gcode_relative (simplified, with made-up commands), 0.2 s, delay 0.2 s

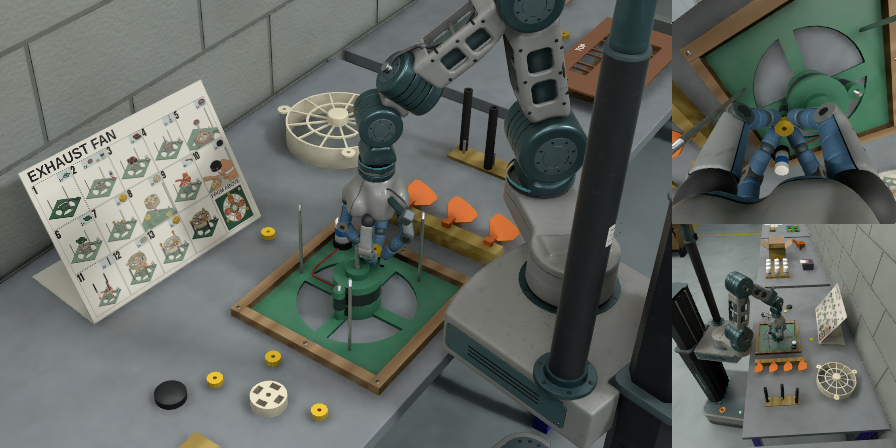R 357 137 886, 0 0 -100, 86 52 0, 18, tips 0 -19 157, 19 0 157, 0 18 157, -18 0 157. Base. Camera -609 1089 2024, 58 -52 -63, -67 -74 0

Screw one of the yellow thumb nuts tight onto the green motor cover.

G91 G1 X0.0 Y0.0 Z-0.5 A0.1 B0.0 C22.6 S28.3
M100 (thumb) 0.0 -2.8 -0.7
M100 (index) 2.8 0.0 -0.6
M100 (middle) 0.0 1.8 -0.6
M100 (ring) -2.7 0.0 -0.6
